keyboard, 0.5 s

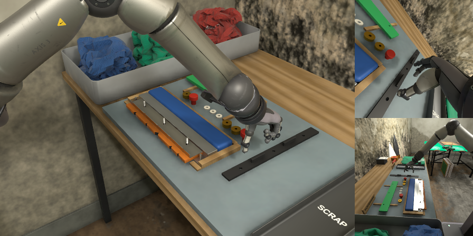R 171 505 634, 2 100 2, 83 -3 55, 59, tips 14 -2 104, 15 86 105, 4 53 97, -8 34 55. Base. Camera 582, -2 57 82, 100 3 0

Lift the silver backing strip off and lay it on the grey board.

> z21 thumb -1 -1 -1 index 1 2 -1 middle 1 11 0
